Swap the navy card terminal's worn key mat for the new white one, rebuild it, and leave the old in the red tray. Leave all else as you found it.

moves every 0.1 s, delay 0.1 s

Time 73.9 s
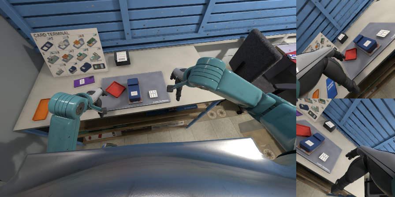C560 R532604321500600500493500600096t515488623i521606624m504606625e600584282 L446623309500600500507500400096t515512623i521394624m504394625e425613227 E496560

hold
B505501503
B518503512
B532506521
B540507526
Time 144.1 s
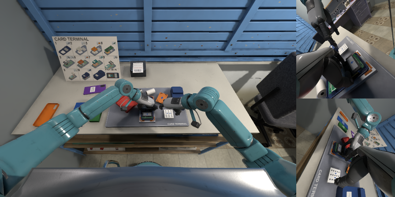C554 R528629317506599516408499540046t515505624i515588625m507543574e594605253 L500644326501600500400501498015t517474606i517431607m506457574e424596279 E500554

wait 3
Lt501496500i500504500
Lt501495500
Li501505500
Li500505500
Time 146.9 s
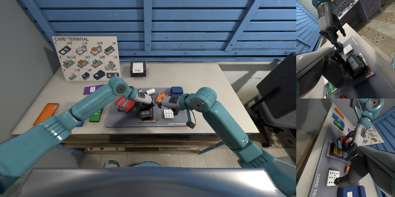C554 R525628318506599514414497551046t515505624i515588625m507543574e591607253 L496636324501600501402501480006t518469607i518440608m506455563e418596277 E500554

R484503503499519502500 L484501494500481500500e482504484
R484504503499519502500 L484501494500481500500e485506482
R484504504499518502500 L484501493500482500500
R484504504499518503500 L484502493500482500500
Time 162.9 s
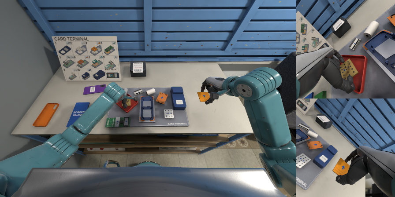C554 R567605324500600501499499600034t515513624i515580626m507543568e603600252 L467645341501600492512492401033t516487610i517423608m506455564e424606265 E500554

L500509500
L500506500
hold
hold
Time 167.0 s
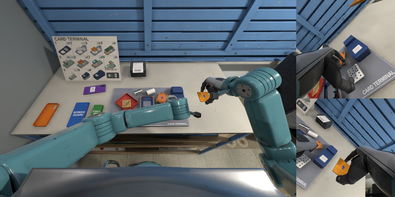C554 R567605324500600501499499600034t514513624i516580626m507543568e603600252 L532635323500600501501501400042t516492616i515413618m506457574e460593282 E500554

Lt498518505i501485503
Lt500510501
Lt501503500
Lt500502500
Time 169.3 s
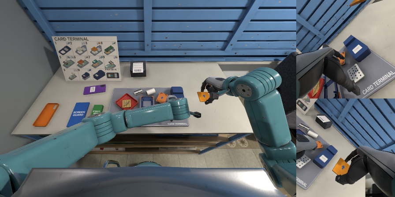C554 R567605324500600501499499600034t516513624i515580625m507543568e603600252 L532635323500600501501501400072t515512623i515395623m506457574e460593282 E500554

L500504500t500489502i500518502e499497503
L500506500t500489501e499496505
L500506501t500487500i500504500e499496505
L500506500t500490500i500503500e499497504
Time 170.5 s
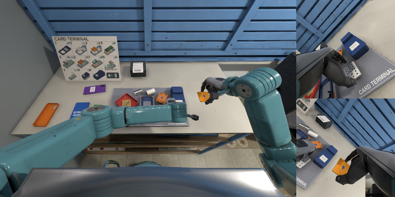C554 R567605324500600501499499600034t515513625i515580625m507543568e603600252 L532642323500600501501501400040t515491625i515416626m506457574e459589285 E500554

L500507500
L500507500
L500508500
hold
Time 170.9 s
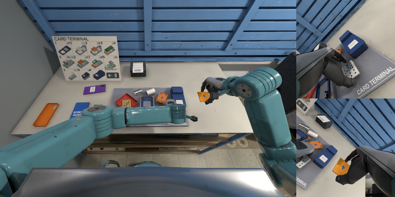C554 R567605324500600501499499600034t515513625i515580625m507543568e603600252 L532645323500600501501501400042t515492625i515414626m506457575e459589285 E500554

hold
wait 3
Lt500496500i500505500
Lt500490500i500510500
Lt500498500i500502500m500500499
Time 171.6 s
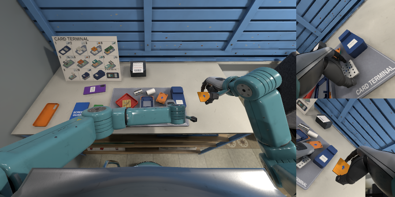C554 R567605324500600501499499600034t515513625i515580625m507543568e603600252 L532646323500600501501501400041t515492625i515415626m506457575e460590285 E500554

Lt500494499i500505499m500500497
Lt500494499i500506499
Lt500492499i500508499m500500497
L500497500t501492500i501508500m500500497
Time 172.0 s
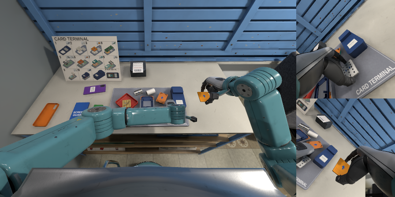C554 R567605324500600501499499600034t515513625i515580625m507543568e603600252 L532646323500600501501501400034t515487624i515420625m506456572e460590285 E500554

L499490500i501509500m500500497
L490484500m500500497
L476483500t500492499m500500497
L462485500
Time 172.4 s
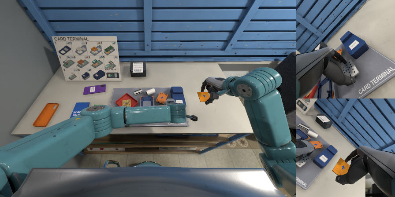C554 R567605324500600501499499600034t515513625i515580625m507543568e603600252 L530642323500600501501501400034t515487625i515420626m506456569e457589286 E500554

L455489500t500491499m500500497e455499507
L452492500e453497504
L452494501m500500497e454497500
L461499500e463498497
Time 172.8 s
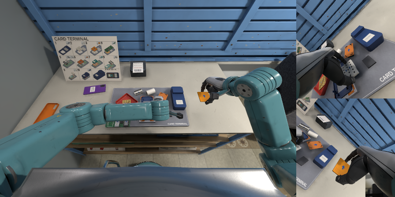C554 R567605324500600501499499600034t515513625i515580625m507543568e603600252 L513637323501600502501502400034t515487624i515420626m506456565e439589289 E500554

L475504500e477500497
L488506500m500499499e489501497
Rt499504499 L495505500e496501498
L497503500
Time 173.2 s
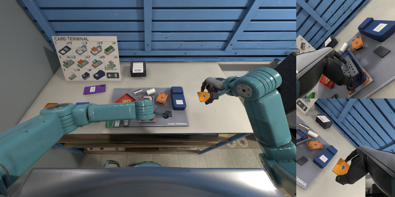C554 R567605324500600501499499600034t515513625i515580625m507543568e603600252 L501637323500600501501501400034t515487624i515420626m506456563e428589287 E500554

hold
L500500500500499500500
hold
hold
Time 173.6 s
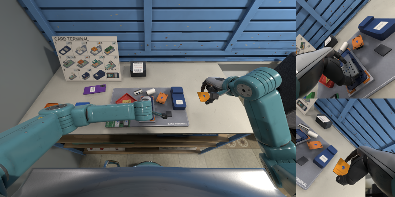C554 R567605324500600501499499600034t514513624i515580625m507543568e603600252 L500638323500600501502501400034t515487624i515420626m506455563e427589287 E500554

hold
L501504500
L502508499501500501500
L502509499
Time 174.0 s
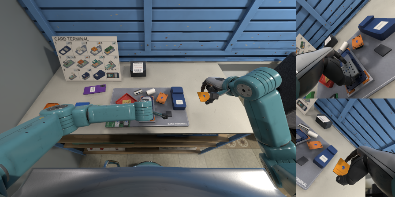C554 R567605324500600501499499600034t514513624i515580625m507543568e603600252 L500639323500600501502501400034t515487624i515420626m506455563e427589287 E500554

L500506500
L499504500
L498503500
hold
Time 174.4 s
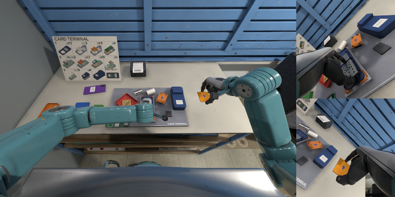C554 R567605324500600501499499600034t514513624i515580625m507543568e603600252 L500642323499600502502502400034t515487624i515420626m506455563e428590286 E500554

L499501500
hold
hold
hold
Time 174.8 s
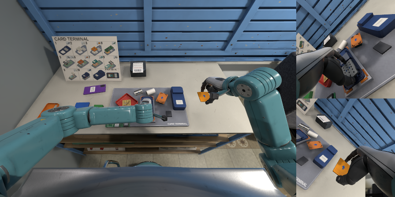C554 R567605324500600501499499600034t514513624i515580625m507543568e603600252 L500642323499600502502502400034t515487624i515420626m506455563e428591286 E500554

hold
Lt500494499i500506499
Lt500498500i500502500
Lt500501500i500499500
Rt501504500 Lt500501500i500498500
Lt500502500i500498500
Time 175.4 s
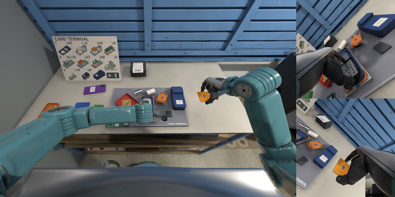C554 R567605324500600501499499600034t514513624i515580625m507543568e603600252 L500642323499600502502502400036t515488624i515419626m506455563e428591286 E500554

hold
R498500500 L500498500
R490499500 L500489500m500501503
R479500499 L496482498m500501505
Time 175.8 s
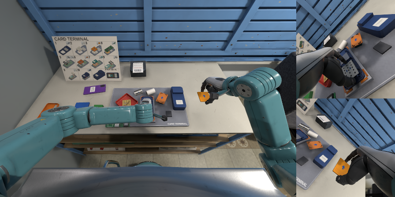C554 R567605324500600501499499600034t515513624i515580625m507543568e603600252 L500642323499600502502502400038t515489624i515418626m506455563e428590286 E500554

R465508499 L483483490m500501507
R456517499 L469488481500499500500m500500506e469495494
R451521499 L461494475m500500506e461496489
R451523499 L458498474499499500500e459496484
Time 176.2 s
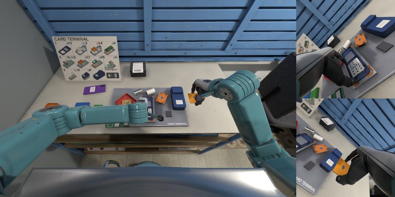C554 R554608323500600501499499600034t515513624i515580625m507543568e595603256 L493635318500600502503502400038t515490624i515418626m506457570e420589285 E500554

R451523500 L458501473e458496480
R451523500500499501500 L458502473499499500500m500500501e459493477
R452522499 L459504474e460491475
R452522498 L462506477499499500500
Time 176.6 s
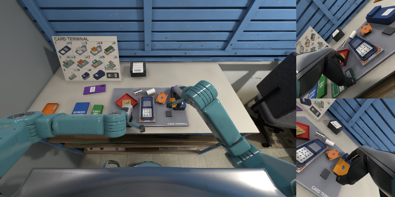C554 R533618323500600501498499600034t515513624i515580625m507543568e582608258 L475635307500600502504502400038t515490624i515418626m506457574e403586277 E500554

R452523499 L474511483
R452524499 L486513491
R454525499 L494509496
R459526499500500501500
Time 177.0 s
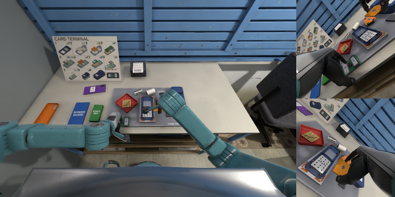C554 R513628323500600501498499600034t515513624i515580625m507543568e567611259 L464639300500600501505501400038t515490624i515418626m506457574e392584268 E500554

R473525499
R487521499
R496512500
hold
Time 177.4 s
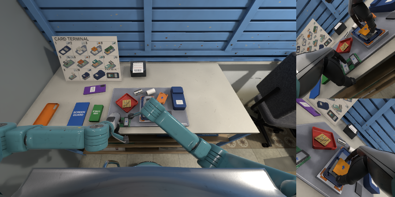C554 R500638322499600501498499600034t515513624i515580625m507543568e559612257 L463640299500600501505501400038t515490624i515418626m506457574e391584268 E500554

hold
hold
hold
Lt500503500i500496500
Lt500510501i500488501
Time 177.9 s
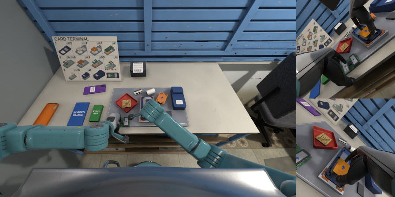C554 R500639323499600501498499600034t515513624i515580625m507543568e559612257 L463640300500600501505501400038t515490624i515417626m506457574e391584268 E500554

Lt500517500i500482499
Lt500519499i500482498
hold
hold
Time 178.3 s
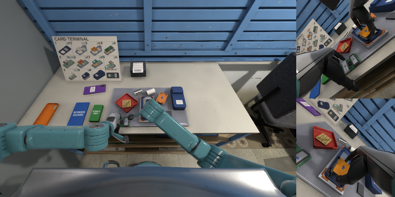C554 R500639323499600501498499600034t515513624i515580625m507543568e559612257 L463640300500600501505501400067t515509624i515398624m506457574e391584268 E500554

hold
hold
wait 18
R500505500 Lt500494501i500506501
R500508500e503500501 Lt500488502i500513502
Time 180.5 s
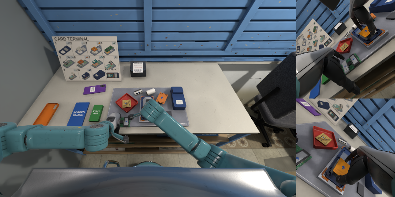C554 R500639323499600501498499600034t515513624i515580625m507543568e559612257 L463640300500600501505501400071t515512623i515395624m506457574e391584268 E500554

R500508500501501499500 Lt500486501i500517497
R500506501 Lt500487496i500514493
R500503500500500500500 Lt500490492i500512486
R500501500 Lt500489484i501510486
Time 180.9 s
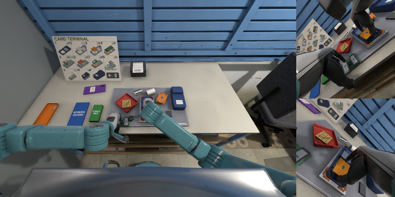C554 R500642323500600502499498600034t515513624i515580625m507543568e559612257 L463640300500600501505501400047t515497624i515414622m506457574e391584268 E500554

Lt501491486i502510490
Lt501489490i501510496
Lt501490496i500505499
Lt500497498i500500499
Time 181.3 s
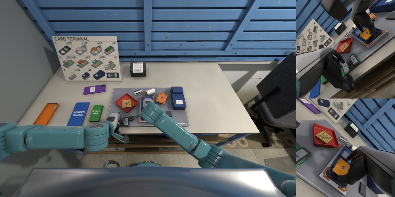C554 R500642323499600502499498600034t515513624i515580625m507543568e560612257 L463639300500600501505501400027t516484608i517427608m506457574e391584268 E500554

Lt500500499i500502500
Lt500499500
Lt500497500
Lt501497500
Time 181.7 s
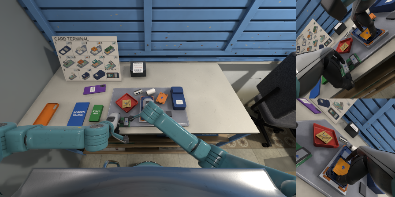C554 R500642323499600502499498600034t515513624i515580625m507543568e560612257 L463640300500600501505501400021t516479606i517430608m506457574e391584268 E500554

Lt500499499i500502499
Lt501498499i501504499m500500498
Rt500502500i500498500 Lt500501500i500501500m500500501
Rt500499500i500499500 Lt500498500i500501500m499500500
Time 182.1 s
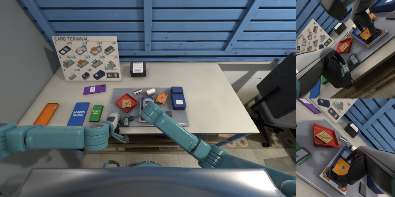C554 R500642323499600502499498600034t515513624i515580625m507543568e560612257 L463640300500600501505501400016t517476606i517433607m506457573e391584268 E500554

Ri500501500 Li499498501m500500501
Rt500498500i500502500 Lt500498500i500498500
hold
hold
R500495500 L500503504
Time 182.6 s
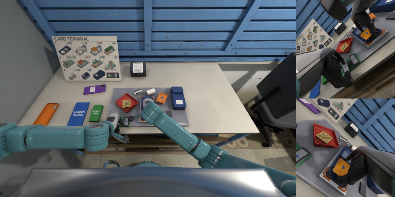C554 R500642323499600502499498600037t515511624i515582625m507543568e560612257 L463640300500600501505501400016t517474606i517431608m506457574e391584268 E500554

R500486500500499500500 L500508511
R503482504500495500500m500500502 L499512517500501500500
R508485511500488500500m500500504 L499515520
R512491515500484500500m500500504 L499514520500501500500
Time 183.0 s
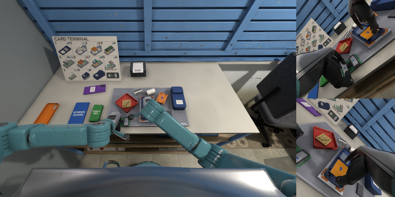C554 R500638323499600502496498600037t515510624i515582625m507543569e560611258 L463643304500600501504501400016t517474606i517431607m506457574e392584268 E500554

R514496516500482500500m500500503 L499511517e502497505
R514498515500482500500t500501500m499500502 L499507511501501500500
R513499515500482500500 L500505506
R513500515500482500500m500500501
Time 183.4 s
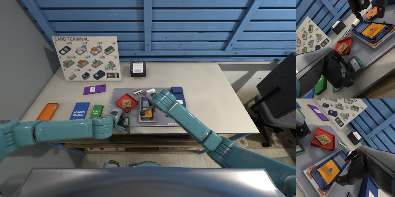C554 R506635330499600501471498596037t515510624i515582625m507543573e570608264 L463648311500600501503501400016t517474606i517431607m506457574e393584270 E500554

R513500516500482500500
R514500516500482500500
R514500516500482500500
R513500515500483501500
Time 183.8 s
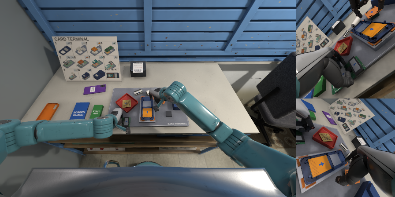C554 R511635336500600501446499584037t515511624i515582625m506543574e578603269 L463648311500600501503501400016t517474606i517431607m506457574e393584270 E500554

R513500515500483501500
R513500516500482500500
R513500516500482500500
R513502515500482500500
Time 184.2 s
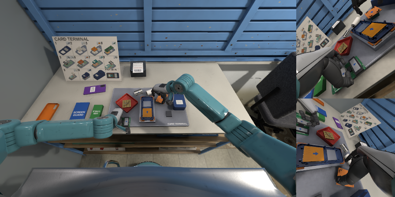C554 R517635343499600501427498568037t515511624i515582625m507543574e584597275 L463648311500600501503501400016t517474606i517431607m506457574e393584270 E500554

R513504515500482500500
R512507513500484500500
R508510510500489500500
R505510506500493500500
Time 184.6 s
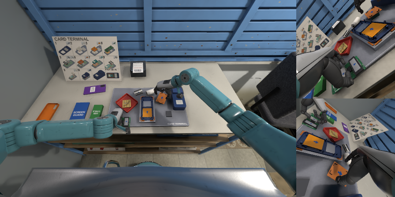C554 R522637349499600501412498547037t515511624i515582625m506543574e585592281 L463648311500600501503501400016t517474606i517431607m506457574e393584270 E500554

R502506503500496500500
R501502501
R500501500
hold
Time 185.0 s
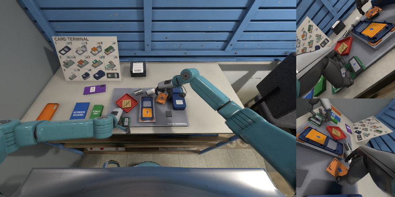C554 R524640351499600501409498541037t515511624i515582625m507543574e583591282 L463648311500600501503501400016t517474606i517431607m506457574e393584270 E500554

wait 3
Rt500495500i500505500 L500504500
L500508500
L500509500
L500508500
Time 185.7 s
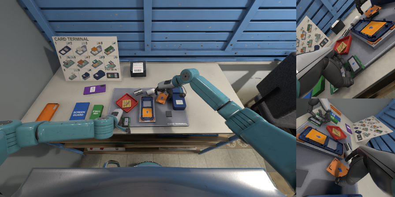C554 R524640351499600500409499541043t515507624i515586625m507543574e583591282 L463650311500600501503501400016t517474606i517431607m506457574e393585270 E500554

L500505500
hold
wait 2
Lt501497501i500503501
Lt501496501i500504501
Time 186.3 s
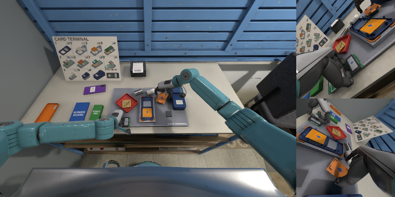C554 R524640351499600501409499541044t515506624i515587625m506543574e583591282 L463652311500600501503501400015t517474606i517431607m506457574e394585269 E500554

Li500505500
Lt500497500i500505500
Li501505500
Lt500498500i500505500
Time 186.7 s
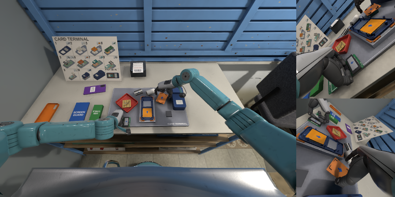C554 R524640351499600501409499541044t515506624i515587625m507543574e583591282 L463652311500600501503501400009t517470607i518437608m506457574e394585269 E500554

Lt500503500i501505500
Lt500501500i500501500
Lt500498499i500501499m500500499
Lt500495498i500503498m500500497
L500499500t501495498i501504498
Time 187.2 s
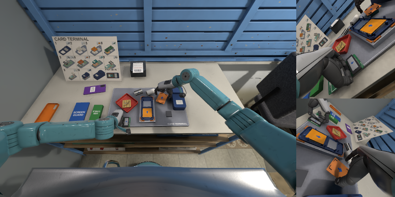C554 R524640351499600500409499541044t515506624i515587625m507543574e583591282 L463652311500600501503501400007t517471606i518440608m506457574e394585269 E500554

L500493500m500500497
L500486501500501500500t500495498i501507497m500500497
R501500500 L501479501500502500500m500500497
L504475502500504500500m500500497
